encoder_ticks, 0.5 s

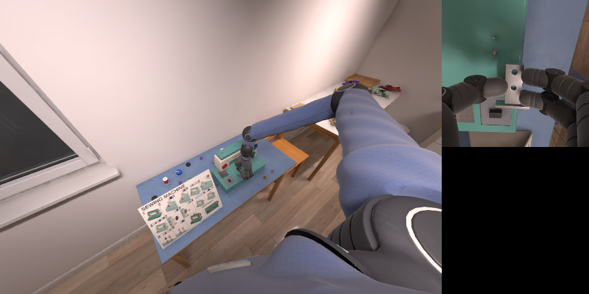R joints 85 51 -125 102 -53 -9 -57, 649 -386 859, -2 2 -100, -96 -26 2, 14, tips 0 -21 160, 15 16 160, -15 16 161. Torso joints 927. Base. Head -20 45. Camera 134 -37 1745, 66 -24 -71, -34 -94 0
3020,2632,628,3206,1448,1946,1395,14,0,-21,160,15,16,160,-15,16,161,927,0,0,2048,1820,2559

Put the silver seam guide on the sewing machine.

3007,2616,638,3178,1453,1949,1386,0,0,-14,156,15,10,158,-15,10,158,927,0,0,2047,1821,2559
